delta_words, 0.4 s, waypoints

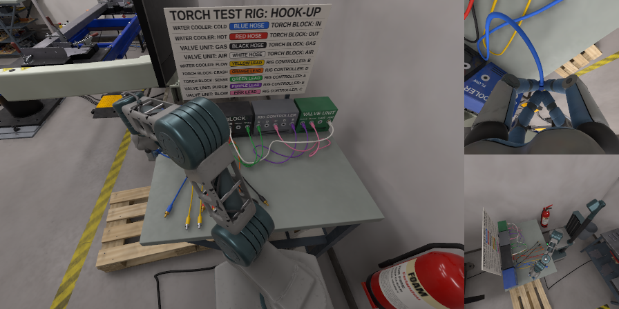R -298 554 518, -13 93 33, -99 -10 -11, 9, tips 0 -19 155, 18 0 156, 0 9 151, -8 0 151. Base. Head -6 49. Camera 687, 0 75 66, 100 0 0

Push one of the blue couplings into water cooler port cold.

R left 8 down 11 away 56 tipaway 14 cw 29 tipleft 13 close 9t500528482i458500467m500470475r528500475 B500500500 E500500
